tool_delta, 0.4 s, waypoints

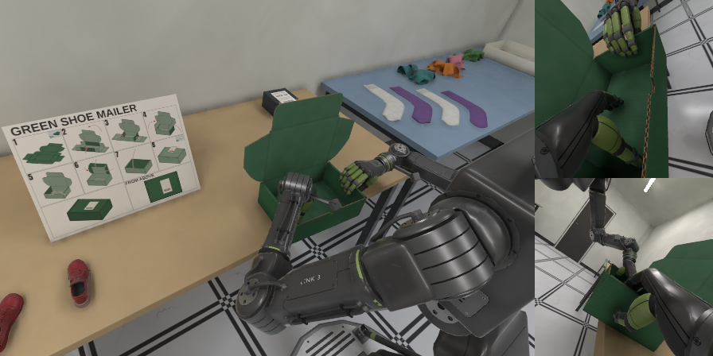R 351 682 734, -56 73 -38, -61 -68 -40, 28, tips 16 26 124, 21 73 125, 4 64 124, -13 64 121, -28 81 108. L 194 721 666, 0 100 2, -42 2 -91, 96, tips 16 13 123, 21 -106 124, 4 -107 124, -12 -107 122, -28 -103 103. Base. Camera 1516, 8 66 75, 99 -12 0

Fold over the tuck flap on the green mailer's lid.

R500534463528500501505t500497500i500499500m500506501r500507501l500494501 L500505508496500500493t499499500i500500500m499511503r500501500l500498499 B501500500
